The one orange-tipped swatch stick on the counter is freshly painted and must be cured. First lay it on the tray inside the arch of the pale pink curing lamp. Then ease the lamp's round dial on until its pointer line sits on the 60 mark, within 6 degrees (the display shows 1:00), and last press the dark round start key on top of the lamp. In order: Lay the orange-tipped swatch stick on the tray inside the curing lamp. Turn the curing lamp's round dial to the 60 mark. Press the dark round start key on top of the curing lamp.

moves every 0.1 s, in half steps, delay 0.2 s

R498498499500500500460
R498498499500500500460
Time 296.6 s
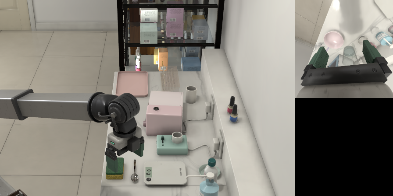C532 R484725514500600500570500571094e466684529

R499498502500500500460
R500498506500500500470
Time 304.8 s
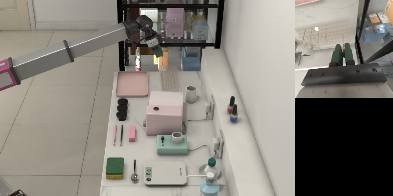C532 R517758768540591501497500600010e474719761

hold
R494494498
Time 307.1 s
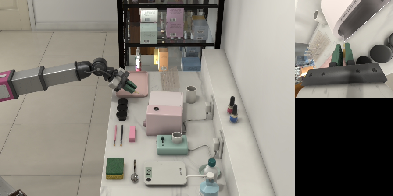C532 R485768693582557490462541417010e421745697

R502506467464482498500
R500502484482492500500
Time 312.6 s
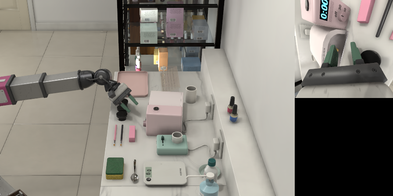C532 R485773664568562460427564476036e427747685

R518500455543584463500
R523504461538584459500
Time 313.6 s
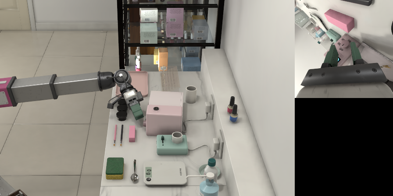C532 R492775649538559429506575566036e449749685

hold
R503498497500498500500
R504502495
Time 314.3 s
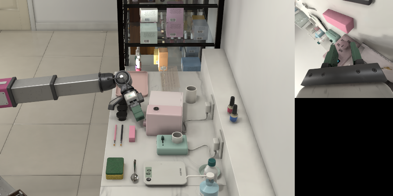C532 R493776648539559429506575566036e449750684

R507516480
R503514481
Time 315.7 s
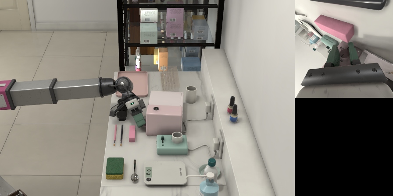C532 R495781643541571442507561579026e451751675

R500500503562502495500
R500500503562502492500
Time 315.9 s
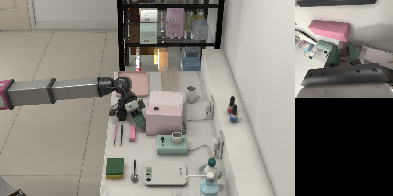C532 R495782643542581460508541591026e450746668

R500500503561502494500
R499498502558500494500
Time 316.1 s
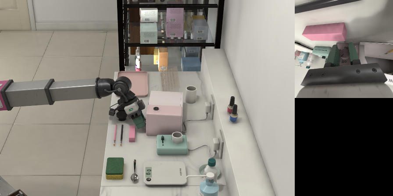C532 R495782644544588480508519598026e450743660

R499498502542500497500
R500498500525502498500
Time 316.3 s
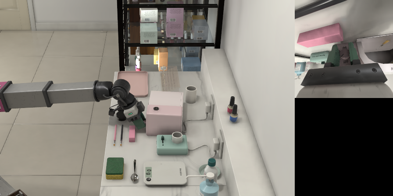C532 R495782645546589499509496600027e449742652

R498498499511502499500
hold
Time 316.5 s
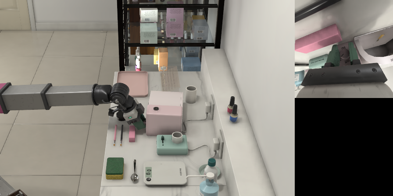C532 R495782645547587512508482598027e448743646

hold
R500498497500502500510
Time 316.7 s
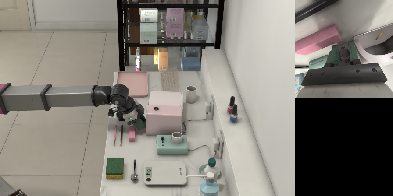C532 R495782645548587514508479597027e448743644

hold
hold
hold
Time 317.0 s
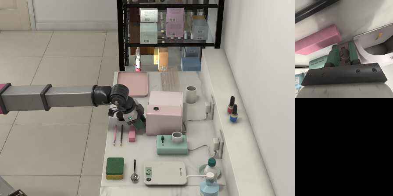C532 R495782645548587514508479597027e448743644

R498498499497500500500
R498498499482500503500
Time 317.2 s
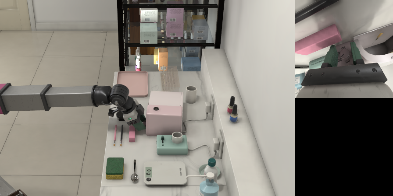C532 R495782645548587514509479597037e448743644

R498498496462500504500
R500498494437500506500
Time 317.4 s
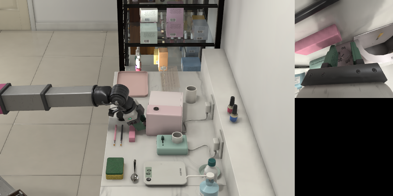C532 R495782645548587513509480598037e448743644

R499496492417500508500
R498494493408500508500
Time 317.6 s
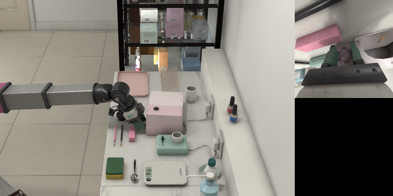C532 R495782645546589502509493599037e449742649

R498494493411500508500
R500494494427500506500
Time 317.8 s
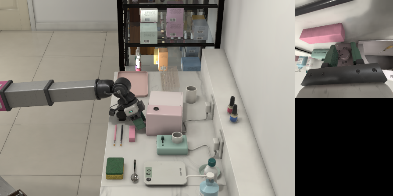C532 R495782644543587475509523597037e450743660

R498494496446500504463
R498494496472500502500
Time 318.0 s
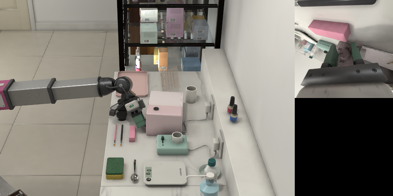C532 R495782643541575448507554584037e451748671

R498496499490500502500
hold
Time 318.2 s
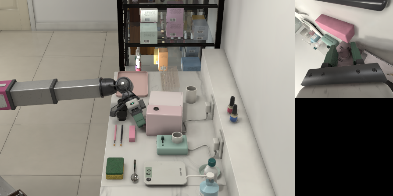C532 R495781643540563434506570571037e451753677

hold
hold
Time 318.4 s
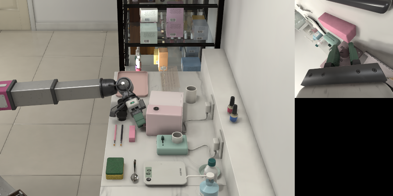C532 R495781643539561431506573568027e451754678

R500498497503500500500
R498500499508500499500
R498500499517500499500
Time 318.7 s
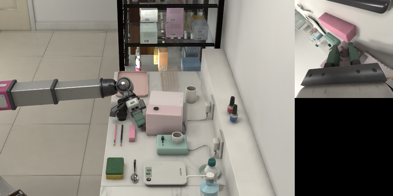C532 R495781643539561431506573568027e451754678

R498502499535500496500
R500502500551500496500
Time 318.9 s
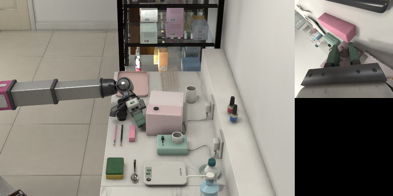C532 R495781643539562432506572569027e451753678

R499502502558500494500
R499502502561500494500
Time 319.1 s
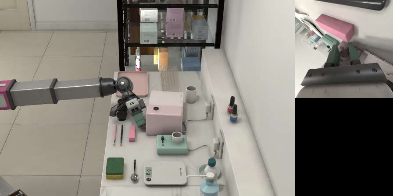C532 R495781643540569440507564577027e451750675

R500500503561500494500
R500500503559500495500
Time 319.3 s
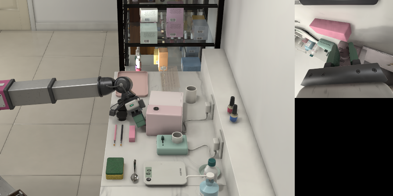C532 R495782643542579456508546589027e450746668

R500500503559500495500
R499500502556502496500
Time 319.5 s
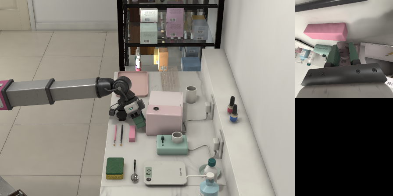C532 R495782644544586474508525597027e449743661

R500498500542502497500
R498498499525502498500
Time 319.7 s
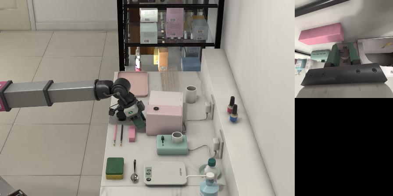C532 R495782645546589494508503600027e449742653

hold
hold
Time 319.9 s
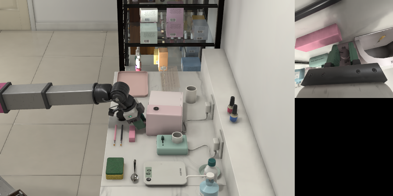C532 R495782645547588509508486599027e448743646

R500498497500500500500
hold
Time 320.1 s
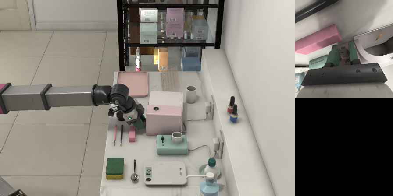C532 R495782645547587513509481598027e448743645

hold
hold
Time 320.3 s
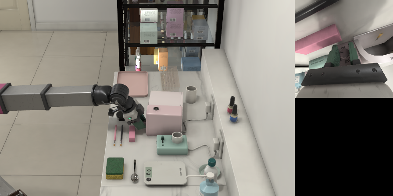C532 R495782645547587513508481598027e448743644

hold
R498500499
hold
hold
R498500499499502502510
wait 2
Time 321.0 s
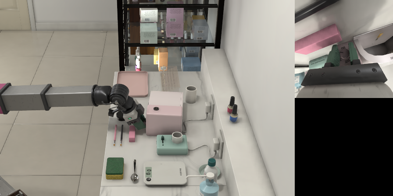C532 R495782645548587513508480598027e448743644

R500500500500500500500
R498494499
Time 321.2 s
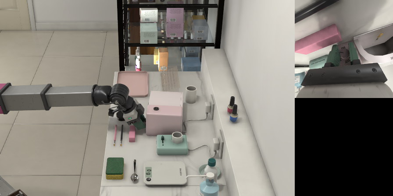C532 R495782645547587513509481598037e448743645

R497488497
R494478495
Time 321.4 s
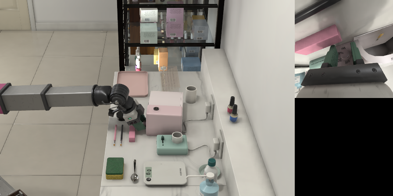C532 R495782645547587513509481598037e448743645

R492466493
R488450492497498503500
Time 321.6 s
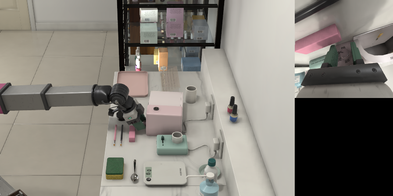C532 R495781645547587513509481598037e448742645

R483434496494496510500
R490420499490494515463
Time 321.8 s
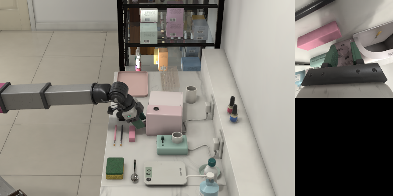C532 R494778644547587513509481598037e447740644

R507410501489494516500
R538422498489494519500
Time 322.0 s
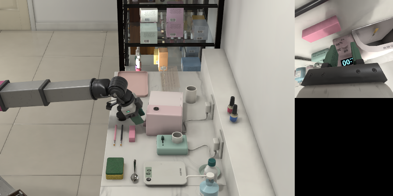C532 R493771644544589511508483598037e447733644

R571448495487494521500
R587474493489494519500
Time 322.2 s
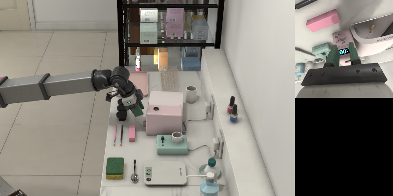C532 R493762644538592508507488599013e451723646

R583494492490494518500
R561508494491496513500
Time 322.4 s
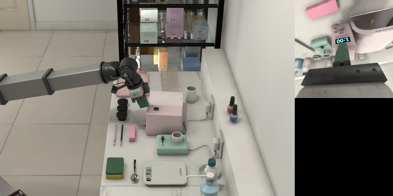C532 R500756644531595505505493600000e462716647

R530518496
R508518497499500502500
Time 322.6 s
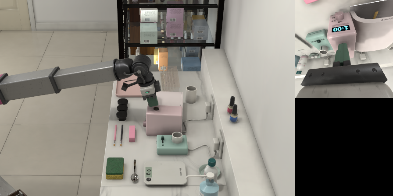C532 R510755643524597502503497600000e474714647

R500512497
R500508497
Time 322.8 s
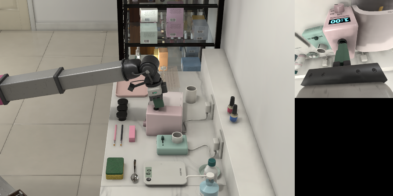C532 R514757643521598500503500600000e479716648

hold
hold
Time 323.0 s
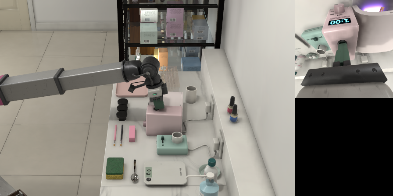C532 R514758643521598500503500600000e480716648

R500502497
R498492499500500500540
R496470499500500500540
R487446500501500498540
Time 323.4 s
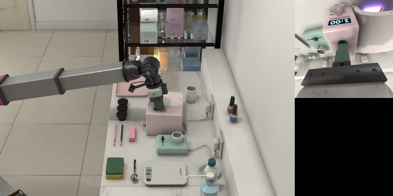C532 R514758643521598500503500600000e480716648

R466432500501500498540
R445430503500500500540
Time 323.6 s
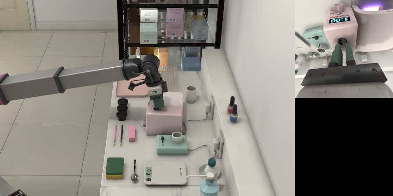C532 R513755643521598500503500600028e480714648

R429438505500500500540
R424448506500500500514
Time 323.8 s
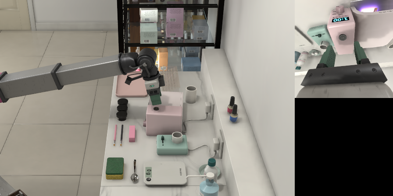C532 R509747643521598500503499600067e477708648

R425468504
R435486505
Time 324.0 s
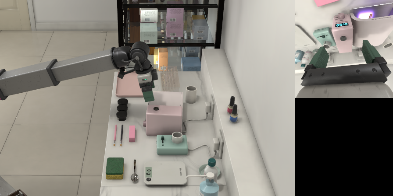C532 R501741644521598500503500600094e470702649

R456496502
R476496500
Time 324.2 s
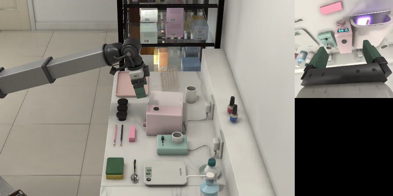C532 R494738645521598500503500600094e462699650

R490496499
hold
